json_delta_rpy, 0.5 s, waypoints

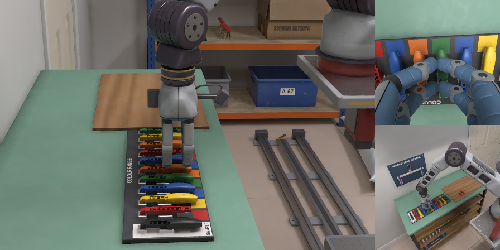R 729 389 56, 0 0 -100, 3 100 0, 0, tips 19 -7 146, 18 7 146, -18 7 146, -18 -6 146. Base. Camera 798 1325 511, -8 -92 -38, -100 8 2

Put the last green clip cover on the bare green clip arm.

{"arm": {"position": {"x": -12.4, "y": -155.4, "z": 10.3}, "rotation": {"roll": 0.0, "pitch": 1.7, "yaw": -21.1}, "grip": 0.17, "thumb": {"thumb_x": 0.0, "thumb_y": -11.0, "thumb_z": 0.3}, "index": {"index_x": 0.0, "index_y": 13.0, "index_z": 1.0}, "middle": {"middle_x": 0.0, "middle_y": 11.2, "middle_z": 1.3}, "ring": {"ring_x": 0.0, "ring_y": -13.0, "ring_z": 1.0}}, "base": {"forward": 0.0, "left": 0.1, "turn_left": 0.0}}
